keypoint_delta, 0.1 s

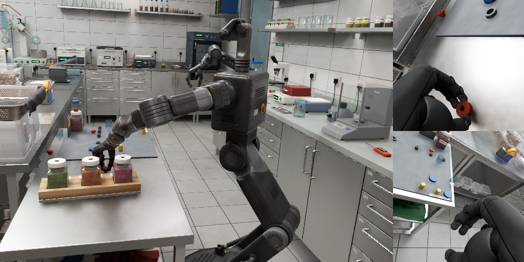R 2 282 2045, 0 100 0, -98 0 22, 30, tips 15 25 125, 24 69 126, 6 69 125, -10 40 66, -21 39 60. L -363 562 1405, 0 100 -1, 92 0 -40, 17, tips 15 -29 124, 24 -62 126, 7 -60 125, -10 -40 60, -21 -40 54. Base. Camera 585, 1 26 96, 100 -5 0

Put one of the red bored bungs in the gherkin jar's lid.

R500500500504500499495500501t500500500i500500500m500500500r500501499l500500500 L500499500486499506514499494t501493499i499505499m500502499r500499500l500500500 B500500500
